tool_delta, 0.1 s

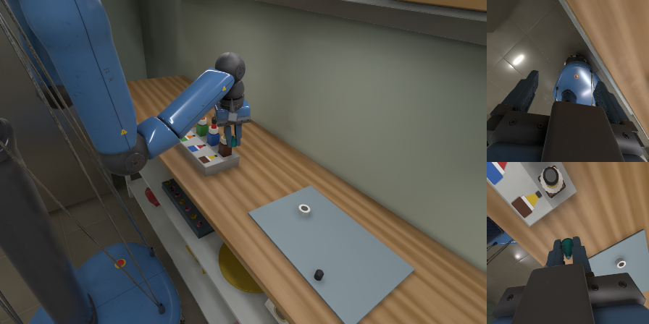R 8 406 682, 10 99 9, 96 -12 24, 18. L -541 439 1041, 0 100 4, 98 1 -19, 94. Base. Camera 555, 6 57 82, 100 -10 0

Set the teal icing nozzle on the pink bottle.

R551488486497506493496 L500500500 B500500500
